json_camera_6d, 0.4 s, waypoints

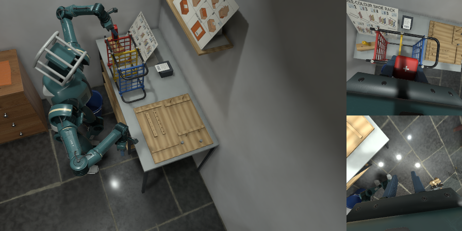R -310 222 1617, -9 71 70, -6 70 -71, 36. L -395 -573 1771, 29 34 90, 33 85 -42, 42. Base. Camera 1854, 14 -49 -86
{"right": {"position": [-0.310, 0.222, 1.617], "rotation": [0.994, 0.106, 0.021, -0.059, 0.701, -0.711], "gripper": 0.036}, "left": {"position": [-0.395, -0.573, 1.771], "rotation": [0.899, -0.415, -0.139, 0.325, 0.846, -0.424], "gripper": 0.042}, "base": [0.000, 0.000, 0.000]}

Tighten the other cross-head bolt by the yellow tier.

{"right": {"position": [-0.309, 0.222, 1.617], "rotation": [0.994, 0.106, 0.021, -0.059, 0.701, -0.710], "gripper": 0.036}, "left": {"position": [-0.295, -0.607, 1.803], "rotation": [0.884, -0.457, -0.101, 0.379, 0.826, -0.418], "gripper": 0.032}, "base": [0.000, 0.000, 0.000]}
